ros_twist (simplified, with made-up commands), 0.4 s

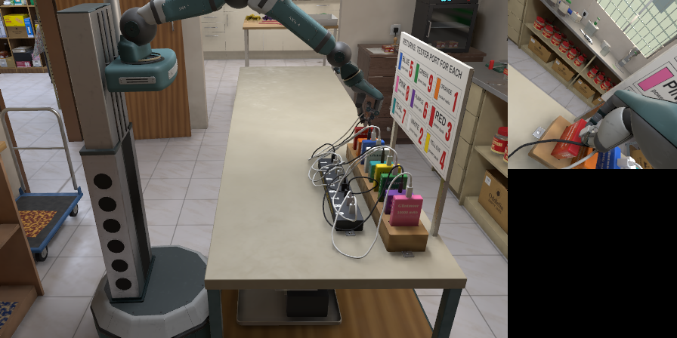R 789 -126 155, -3 -3 -100, 99 -15 -3, 2, tips 13 34 124, 16 56 126, 7 45 63. Base. Camera 371 -1413 639, 3 89 -45, 100 -4 -1

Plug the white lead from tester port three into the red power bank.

twist: {linear: {x: -0.001, y: -0.003, z: 0.003}, angular: {x: 0.10, y: -0.07, z: -0.15}}
gripper: {position: 0.000}
thumb: {thumb_x: 0.002, thumb_y: 0.014, thumb_z: -0.005}
index: {index_x: 0.003, index_y: -0.013, index_z: -0.005}
middle: {middle_x: 0.000, middle_y: 0.000, middle_z: 0.000}
cmd_vel: {linear: {x: 0.000, y: 0.000}, angular: {z: 0.000}}
